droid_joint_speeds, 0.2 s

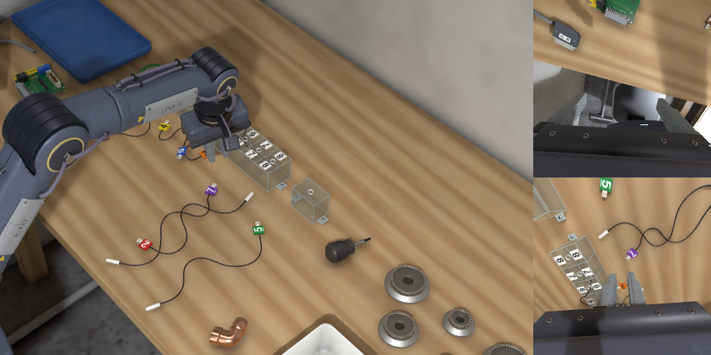R joints -7 37 -19 64 -1 69 106, 601 -284 98, 16 11 -98, -89 44 -9, 16. L joints -28 12 -13 97 -17 77 20, 409 180 150, 0 0 -100, 0 -100 0, 110. Torso joints 372. Camera -227 -1017 1191, 55 41 -72, 61 -79 2

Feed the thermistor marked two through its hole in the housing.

[-0.03, 0.04, -0.32, 0.02, 0.04, 0.13, 1.17, 0.85, 0.00, 0.00, 0.00, 0.00, 0.00, -0.01, 0.00, 0.00, 0.002]
